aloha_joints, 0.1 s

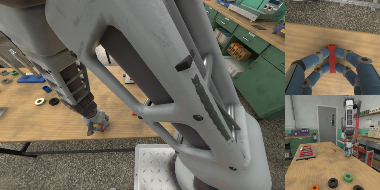R joints -63 36 121 0 23 -37, 485 414 19, -1 -1 -100, -17 99 -1, 8, tips 18 -13 146, 18 11 146, -18 12 146, -18 -12 147. Torso joints 423. Base. Head 0 53. Camera 280 189 566, 60 0 -80, -1 -100 0
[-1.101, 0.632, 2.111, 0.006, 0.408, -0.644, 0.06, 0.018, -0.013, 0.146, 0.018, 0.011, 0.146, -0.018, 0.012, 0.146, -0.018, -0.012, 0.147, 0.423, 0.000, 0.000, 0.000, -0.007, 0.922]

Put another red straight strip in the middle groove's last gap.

[-1.101, 0.616, 2.112, 0.006, 0.422, -0.644, 0.00, 0.018, -0.003, 0.142, 0.018, -0.005, 0.139, -0.018, -0.005, 0.139, -0.018, 0.005, 0.139, 0.424, 0.000, 0.000, 0.000, -0.009, 0.923]
